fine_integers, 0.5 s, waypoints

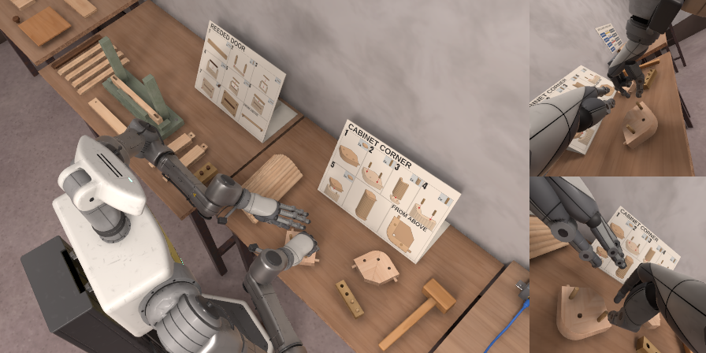R 472 -71 94, 24 4 -97, 96 15 24, 8, tips 16 34 134, 17 68 136, 7 47 80, -11 44 71. L 440 46 111, 17 -18 -97, -68 69 -25, 40, tips 29 -101 105, 28 -153 108, 5 -163 113, -19 -153 109. Camera 145 -606 1572, 21 48 -85, 83 -55 -10
47207,-7084,9414,19386,22542,2771,768,1576,3356,13406,1659,6752,13563,668,4737,7969,-1078,4364,7144,43999,4565,11094,-11530,28023,-3505,4041,2949,-10103,10489,2843,-15263,10785,469,-16266,11286,-1852,-15312,10913

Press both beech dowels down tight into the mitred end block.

47193,-7074,9419,19383,22543,2776,788,1598,3347,13406,1661,6784,13486,656,4743,7986,-1076,4375,7090,44011,4548,11078,-11536,28026,-3493,0,2254,-4921,8752,1833,-5613,13568,661,-4742,8084,-1068,-4264,7573
